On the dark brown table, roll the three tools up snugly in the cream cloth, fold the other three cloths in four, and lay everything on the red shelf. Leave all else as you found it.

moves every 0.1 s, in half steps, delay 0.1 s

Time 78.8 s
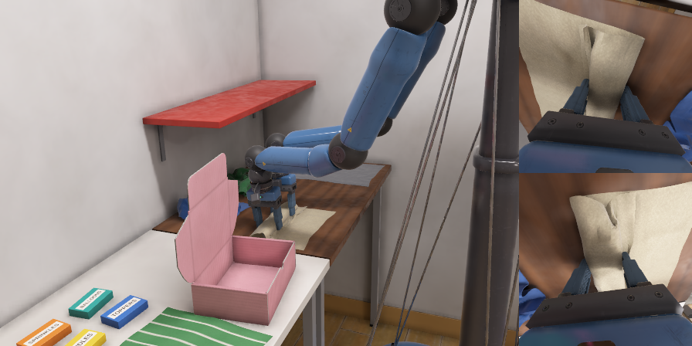C518 R514657627504599487591491459056e589581625 L502657602512599506409508541056e554581547

hold
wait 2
R500498500500502504500 L500498500501500502500
R500496500502502508500 L502496499503500505500
R502494499506500513500 L502492499505502511500
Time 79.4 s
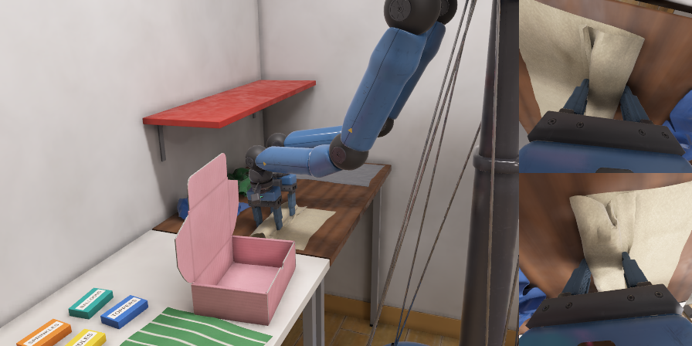C518 R514657627502599487591492458056e589581624 L502657602511599507409507541056e554581547

R502492499508500516500 L504490498508500516500
R504494498509500520500 L504494498510500522500
R504496498511500524500 L504498498511500524500
R504496498512500525500 L504498498511500524500
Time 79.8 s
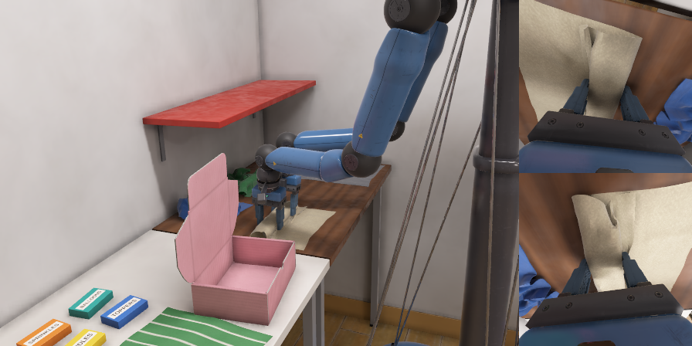C518 R515656627487599494591510459056e601586622 L503656602495599514410490541056e564586539

R502496499512500525500 L504496498511500524500
R502494499512500525500 L504494498509500524500
R502492499512500525500 L504492498511500524500
R502490499511500524500 L504490498512502525500
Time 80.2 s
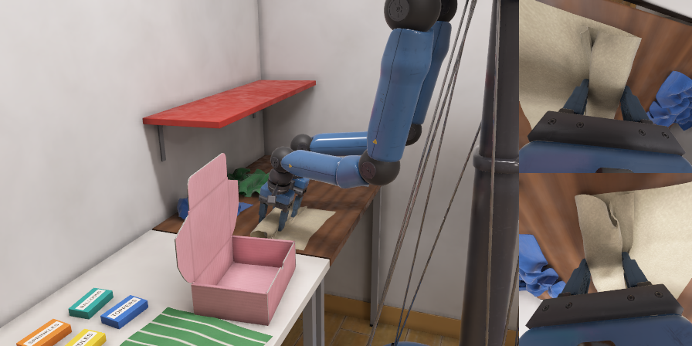C518 R515654627468595503587531461056e613588620 L503654602477595522413470539057e572588532

R504490498511500524500 L504490498512502525500
R504492498512500525496 L504490498511500524496
R504494498508500518500 L502494499508500518500
hold
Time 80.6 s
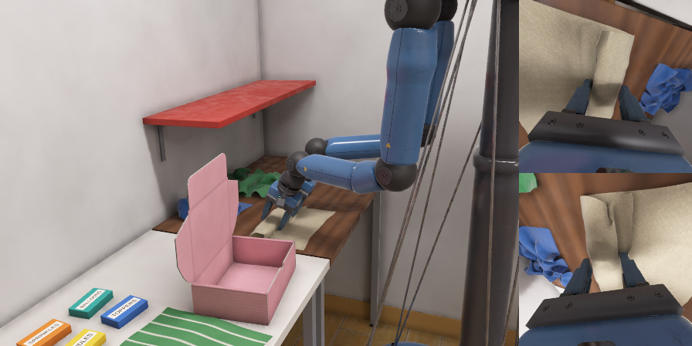C518 R516652626453588510580547464053e622589619 L504652601461587529420452537052e579590525

R498500501501500502500
R498502501500500500496 L499500498500500500496
L499500498
R502498499500500500496 L500500500500500500496
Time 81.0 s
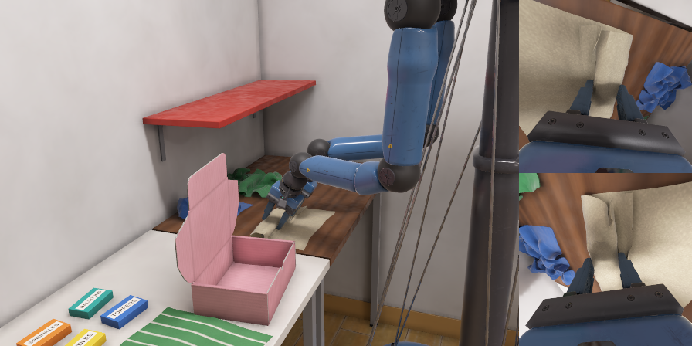C518 R516653626452587510580548464045e623589619 L504652601461587530421451537044e580590524

R502498499
R500500500500500500496 L502498499500500500496
hold
R500500500500500500496 L500500500500500500496
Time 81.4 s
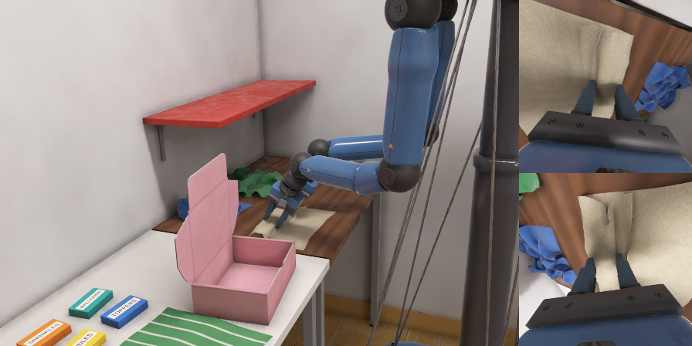C518 R516652626452587511580548464037e623589619 L504652601461587530421451537036e580590524

R500500500
R500500500500500500496 L500500500500500500496
hold
R500498500500500500496 L500500500500500500496
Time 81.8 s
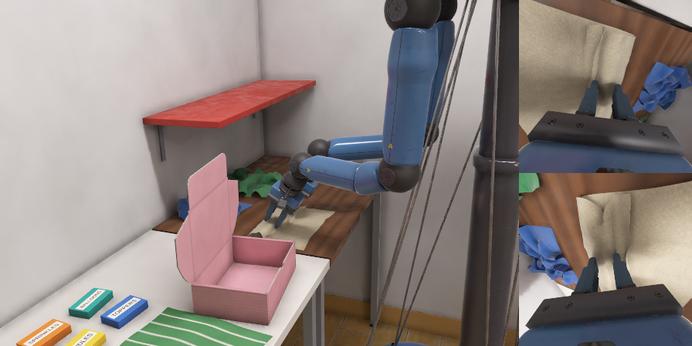C518 R516653626452587511580548464029e623589619 L504652601461587530421451537028e580590524

hold
R500500500500500500496 L500500500500500500496
hold
R500500500500500500496 L500500500500500500496
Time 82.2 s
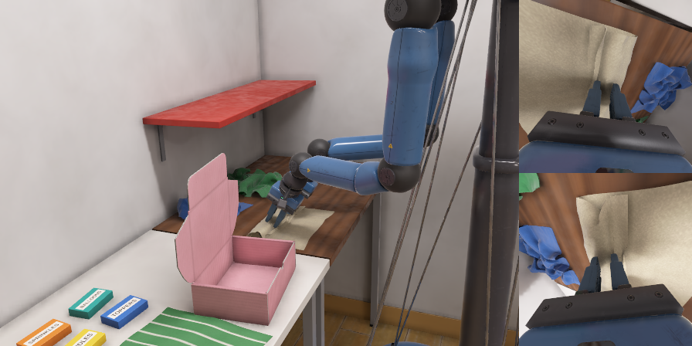C518 R516653626452587510580548464021e623589619 L504652601461587530421451537020e580590524

hold
R500500500500500500496 L500500500500500500496
hold
R500502500500500500496 L500502500500500500496
